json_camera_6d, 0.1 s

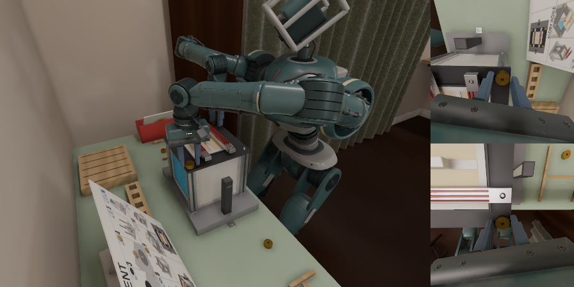R 4 -86 919, -1 84 54, -66 -41 63, 33. L -74 51 703, 0 84 54, -96 15 -24, 33. Base. Camera 626, 0 -84 -54
{"right": {"position": [0.004, -0.086, 0.919], "rotation": [-0.750, 0.355, -0.559, -0.662, -0.414, 0.625], "gripper": 0.033}, "left": {"position": [-0.074, 0.051, 0.703], "rotation": [0.283, 0.519, -0.807, -0.959, 0.154, -0.237], "gripper": 0.033}, "base": [0.000, 0.000, 0.000]}

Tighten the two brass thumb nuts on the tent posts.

{"right": {"position": [0.004, -0.086, 0.919], "rotation": [-0.368, 0.506, -0.781, -0.930, -0.208, 0.303], "gripper": 0.033}, "left": {"position": [-0.074, 0.051, 0.703], "rotation": [0.558, 0.448, -0.698, -0.830, 0.302, -0.469], "gripper": 0.033}, "base": [0.000, 0.000, 0.000]}
